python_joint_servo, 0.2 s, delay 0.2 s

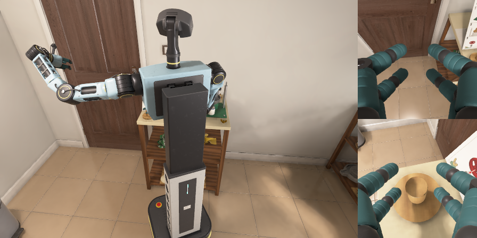R joints 17 6 -38 78 -142 36 -118, 535 68 76, 51 64 -57, 79 -62 0, 45, tips 19 -31 131, 19 31 131, -19 31 131, -19 -31 131. L joints 50 68 -4 64 -83 87 -136, 551 536 475, 70 -44 -56, -53 -85 0, 25, tips 19 20 131, 19 -21 131, -19 -21 131, -19 20 131. Torso joints 848. Base. Camera -848 289 907, 78 -27 -56, -33 -94 0
right.servo_j([0.296, 0.104, -0.670, 1.362, -2.481, 0.630, -2.062])
right.gripper.move(0.045)
right.move_thumb(0.019, -0.031, 0.131)
right.move_index(0.019, 0.031, 0.131)
right.move_middle(-0.019, 0.031, 0.131)
right.move_ring(-0.019, -0.031, 0.131)
left.servo_j([0.867, 1.194, -0.074, 1.119, -1.456, 1.513, -2.375])
left.gripper.move(0.025)
left.move_thumb(0.019, 0.020, 0.131)
left.move_index(0.019, -0.021, 0.131)
left.move_middle(-0.019, -0.021, 0.131)
left.move_ring(-0.019, 0.020, 0.131)
torso.move(0.848)
base.move(0.000, 0.000, 0.000)

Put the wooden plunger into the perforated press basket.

right.servo_j([0.323, 0.074, -0.682, 1.281, -2.467, 0.592, -2.086])
right.gripper.move(0.032)
right.move_thumb(0.019, -0.023, 0.130)
right.move_index(0.019, 0.023, 0.130)
right.move_middle(-0.019, 0.023, 0.130)
right.move_ring(-0.019, -0.023, 0.130)
left.gripper.move(0.024)
left.move_thumb(0.019, 0.021, 0.131)
left.move_ring(-0.019, 0.021, 0.131)
